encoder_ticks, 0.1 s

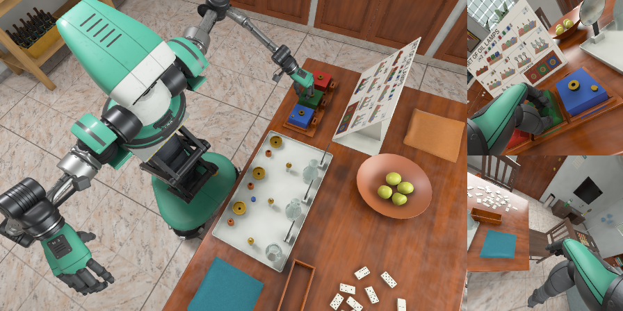R joints 105 82 -39 111 -99 115 -142, 395 -420 435, 0 0 -100, 94 -34 0, 96, tips 15 -12 123, 21 106 124, 4 106 125, -13 107 122, -28 104 102. L joints 81 114 -91 117 66 -30 32, 406 520 73, 8 2 -100, -97 -22 -8, 8, tips 15 -34 124, 24 -60 125, 6 -54 124, -10 -43 56, -22 -41 51. Torso joints 184. Base. Camera 755 -260 1092, -36 31 -88, 78 62 -10
3243,2986,1603,3305,926,3351,436,96,15,-12,123,21,106,124,4,106,125,-13,107,122,-28,104,102,2970,3344,1013,3384,2804,1704,2407,8,15,-34,124,24,-60,125,6,-54,124,-10,-43,56,-22,-41,51,184,0,0,2048

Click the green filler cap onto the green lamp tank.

3247,2975,1603,3302,920,3358,438,96,15,-12,123,21,106,124,4,106,125,-13,107,122,-28,104,102,2964,3335,1008,3376,2808,1701,2403,0,16,-56,116,22,-50,122,6,-46,120,-11,-43,55,-21,-41,51,183,0,0,2048
